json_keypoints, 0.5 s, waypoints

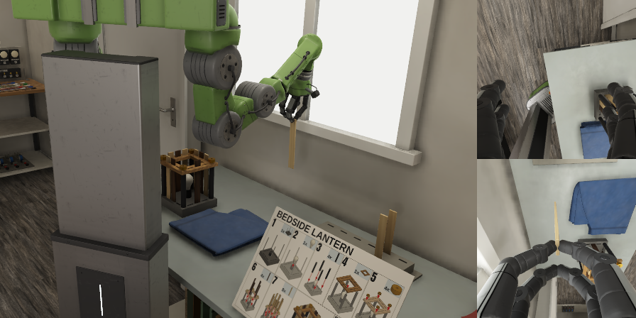R 550 -322 412, 14 20 -97, -84 54 -1, 0, tips 18 -5 146, 18 9 146, -18 6 146, -18 -4 146. L 470 422 341, 0 -1 -100, 75 -66 0, 126, tips 18 74 147, 18 -74 147, -18 -74 147, -18 74 147. Base. Camera -1037 -604 826, 90 26 -34, 29 -95 4
{"right": {"points": [532.8, -346.8, 528.5, 558.6, -327.8, 412.4, 541.8, -316.9, 412.2], "thumb": [18.4, -5.4, 145.8], "index": [18.4, 8.9, 145.9], "middle": [-18.4, 5.7, 145.6], "ring": [-18.4, -3.7, 145.7]}, "left": {"points": [470.3, 422.4, 461.1, 524.9, 373.6, 341.2, 415.0, 469.9, 341.0], "thumb": [18.4, 74.0, 146.6], "index": [18.4, -74.1, 146.5], "middle": [-18.4, -74.1, 146.5], "ring": [-18.4, 74.1, 146.5]}, "base": [0.0, 0.0, 0.000]}

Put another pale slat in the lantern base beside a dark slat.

{"right": {"points": [532.6, -145.8, 528.8, 557.3, -125.6, 412.7, 540.4, -114.8, 412.7], "thumb": [18.4, 19.5, 130.2], "index": [18.4, -27.2, 122.1], "middle": [-18.4, -27.7, 122.2], "ring": [-18.4, 30.5, 120.7]}, "left": {"points": [469.9, 423.0, 461.0, 524.6, 374.1, 341.2, 414.7, 470.3, 340.8]}}
